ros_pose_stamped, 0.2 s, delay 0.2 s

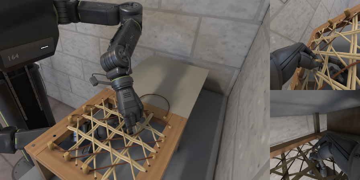R 554 -26 868, 74 -28 61, 51 82 -24, 5, tips 12 27 104, 13 52 106, 6 37 53, -9 36 47, -18 35 43. L 559 -22 897, 15 2 -99, -74 66 -10, 2, tips 13 -30 105, 13 -50 106, 6 -38 53, -8 -34 48, -18 -34 44. Base. Camera 731 -315 1261, -39 73 -56, 87 49 3
right_pose: {position: {x: 0.5542, y: -0.0256, z: 0.8678}, orientation: {x: 0.012, y: 0.442, z: -0.296, w: 0.847}}
right_gripper: {position: 0.0049}
right_thumb: {thumb_x: 0.0120, thumb_y: 0.0272, thumb_z: 0.1044}
right_index: {index_x: 0.0128, index_y: 0.0520, index_z: 0.1060}
right_middle: {middle_x: 0.0057, middle_y: 0.0375, middle_z: 0.0533}
right_ring: {ring_x: -0.0086, ring_y: 0.0361, ring_z: 0.0471}
right_little: {little_x: -0.0184, little_y: 0.0347, little_z: 0.0428}
left_pose: {position: {x: 0.5589, y: -0.0219, z: 0.8974}, orientation: {x: -0.412, y: 0.908, z: -0.022, w: 0.073}}
left_gripper: {position: 0.0019}
left_thumb: {thumb_x: 0.0128, thumb_y: -0.0296, thumb_z: 0.1050}
left_index: {index_x: 0.0130, index_y: -0.0504, index_z: 0.1060}
left_middle: {middle_x: 0.0058, middle_y: -0.0379, middle_z: 0.0528}
left_ring: {ring_x: -0.0082, ring_y: -0.0342, ring_z: 0.0478}
left_little: {little_x: -0.0181, little_y: -0.0342, little_z: 0.0436}
base: {forward: 0.0000, left: 0.0000, turn_left: 0.000}

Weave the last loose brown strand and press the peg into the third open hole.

right_pose: {position: {x: 0.5424, y: -0.0245, z: 0.8637}, orientation: {x: 0.001, y: 0.449, z: -0.300, w: 0.842}}
right_gripper: {position: 0.0069}
right_thumb: {thumb_x: 0.0130, thumb_y: 0.0252, thumb_z: 0.1044}
right_index: {index_x: 0.0127, index_y: 0.0534, index_z: 0.1050}
right_middle: {middle_x: 0.0058, middle_y: 0.0361, middle_z: 0.0608}
right_ring: {ring_x: -0.0085, ring_y: 0.0351, ring_z: 0.0537}
right_little: {little_x: -0.0175, little_y: 0.0318, little_z: 0.0486}
left_pose: {position: {x: 0.5601, y: -0.0186, z: 0.9187}, orientation: {x: -0.412, y: 0.908, z: -0.022, w: 0.073}}
left_gripper: {position: 0.0002}
left_thumb: {thumb_x: 0.0137, thumb_y: -0.0399, thumb_z: 0.1019}
left_index: {index_x: 0.0146, index_y: -0.0398, index_z: 0.1027}
left_middle: {middle_x: 0.0058, middle_y: -0.0374, middle_z: 0.0534}
left_ring: {ring_x: -0.0082, ring_y: -0.0343, ring_z: 0.0475}
left_little: {little_x: -0.0176, little_y: -0.0337, little_z: 0.0441}
